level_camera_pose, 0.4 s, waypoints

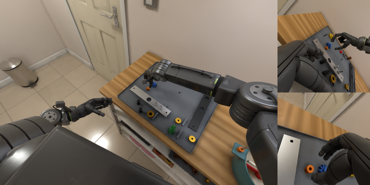R 54 519 442, -1 100 -1, -33 1 94, 35, tips 13 14 104, 20 61 105, 5 61 105, -9 33 55, -18 32 50. L -139 463 260, 99 3 -12, -10 -36 -93, 81, tips 13 10 103, 18 -89 104, 3 -90 105, -11 -90 102, -24 -88 86. Base. Camera 589, 0 81 59, 100 0 0
R513630360499600499467501594035t500500500i500500500m500500500r500500500l500500500 L465616315599503488490464407081t500500500i500500500m500500500r500500500l500500500 B500500500

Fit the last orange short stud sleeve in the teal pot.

R514635361500600500466500594032t500503500i500501500m500500499r500501500l501500500
